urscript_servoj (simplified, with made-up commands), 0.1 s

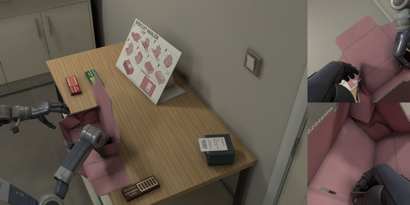R joints 25 62 -55 74 63 -81 -45, 587 -101 836, 18 -18 -97, 28 95 -12, 7, tips 14 39 124, 20 51 120, 4 71 124, -12 73 122, -28 75 109. L joints 89 15 -109 134 -10 -51 22, 466 109 923, 69 -14 -71, -70 14 -70, 91, tips 15 6 125, 22 -101 125, 4 -100 126, -12 -100 122, -27 -98 106. Torso joints 460. Base. Camera 299 -1198 2092, 33 68 -65, 90 -44 0
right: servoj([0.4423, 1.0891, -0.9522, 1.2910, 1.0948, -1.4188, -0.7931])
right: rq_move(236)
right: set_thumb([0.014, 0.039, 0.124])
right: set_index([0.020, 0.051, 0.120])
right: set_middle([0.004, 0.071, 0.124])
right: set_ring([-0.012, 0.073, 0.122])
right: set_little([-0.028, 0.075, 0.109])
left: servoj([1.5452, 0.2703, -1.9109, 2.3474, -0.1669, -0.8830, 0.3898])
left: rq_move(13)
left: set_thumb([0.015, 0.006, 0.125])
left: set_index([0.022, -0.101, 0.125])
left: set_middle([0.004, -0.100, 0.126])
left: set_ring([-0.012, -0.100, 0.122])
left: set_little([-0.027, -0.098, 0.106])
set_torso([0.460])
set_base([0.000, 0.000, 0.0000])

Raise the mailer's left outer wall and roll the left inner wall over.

right: servoj([0.4395, 1.0740, -0.9649, 1.2632, 1.0894, -1.4117, -0.8099])
right: rq_move(255)
right: set_thumb([0.017, 0.054, 0.119])
right: set_index([0.020, 0.045, 0.118])
right: set_middle([0.004, 0.072, 0.125])
right: set_little([-0.028, 0.075, 0.110])
left: servoj([1.4000, 0.1598, -1.7208, 2.3104, -0.1261, -0.9070, 0.2555])
left: rq_move(16)
left: set_thumb([0.015, 0.005, 0.125])
left: set_index([0.023, -0.099, 0.125])
left: set_little([-0.028, -0.100, 0.106])
set_torso([0.459])
set_base([0.000, 0.000, 0.0001])
